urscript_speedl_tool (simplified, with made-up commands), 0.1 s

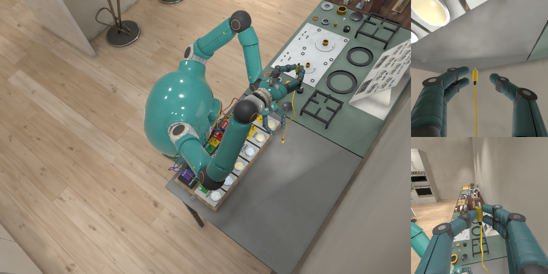R 184 809 666, 73 9 68, 68 -2 -73, 6, tips 0 -12 145, 12 12 147, -12 12 146. L 174 1345 753, 38 63 -68, 90 -9 42, 36, tips 0 27 146, 12 -26 147, -12 -26 147. Base. Camera 1475, -12 87 48, 99 13 0

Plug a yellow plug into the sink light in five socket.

right: speedl(in_tool([0.000, 0.000, 0.000, 0.00, 0.00, 0.00]), a=5)
right: rq_move(255)
right: set_thumb([0.000, 0.000, 0.000])
right: set_index([0.000, 0.000, 0.000])
right: set_middle([0.000, 0.000, 0.000])
left: speedl(in_tool([0.000, 0.000, 0.000, 0.00, 0.00, 0.00]), a=5)
left: rq_move(181)
left: set_thumb([0.000, 0.000, 0.000])
left: set_index([0.000, 0.000, 0.000])
left: set_middle([0.000, 0.000, 0.000])
set_base([0.000, 0.000, 0.00])
